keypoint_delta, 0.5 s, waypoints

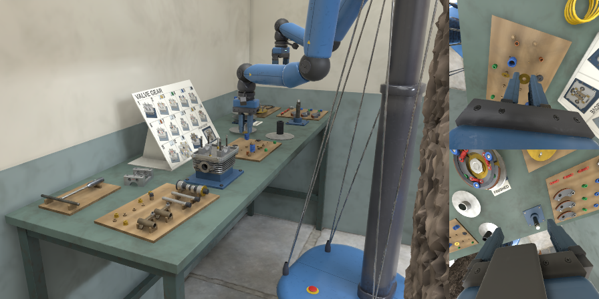R 284 219 2035, 0 100 0, 60 0 80, 94. L 82 391 1522, 0 100 1, -93 -1 36, 22. Base. Camera 484, 0 30 95, 100 0 0

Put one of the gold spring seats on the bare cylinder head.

R500500500 L426433333520500491478500505 B500500500
